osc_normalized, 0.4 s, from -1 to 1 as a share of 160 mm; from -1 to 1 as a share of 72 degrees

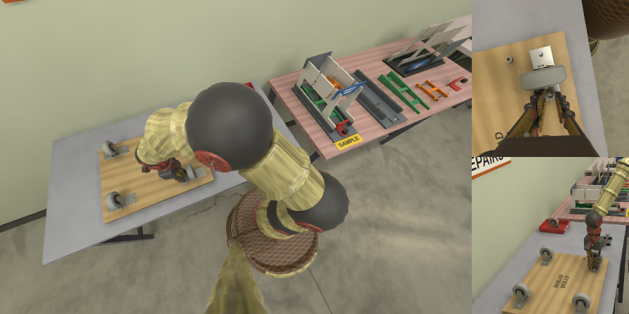R 337 357 62, 2 -8 -100, -100 8 -2, 21. Camera 32 177 800, 41 -13 -90, -29 -96 0

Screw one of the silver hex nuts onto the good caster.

[0.005, 0.009, 0.027, 0.001, 0.008, 0.153, 0.69]
